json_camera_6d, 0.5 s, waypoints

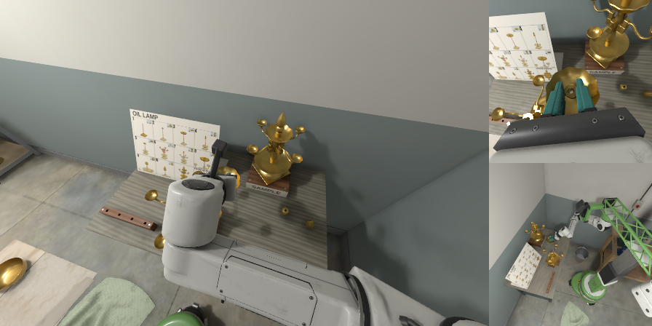R -62 42 455, 4 -10 99, 100 5 -4, 24. Base. Head 75 52. Camera 679, 0 -62 -79
{"arm": {"position": [-0.062, 0.042, 0.455], "rotation": [0.042, -0.994, -0.099, 0.998, 0.047, -0.039], "gripper": 0.024}, "base": [0.000, 0.000, 0.000], "head": [1.308, 0.907]}

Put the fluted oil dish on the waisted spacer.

{"arm": {"position": [-0.189, 0.050, 0.414], "rotation": [-0.236, -0.963, -0.127, 0.946, -0.257, 0.196], "gripper": 0.000}, "base": [0.000, 0.000, 0.000], "head": [1.305, 0.907]}
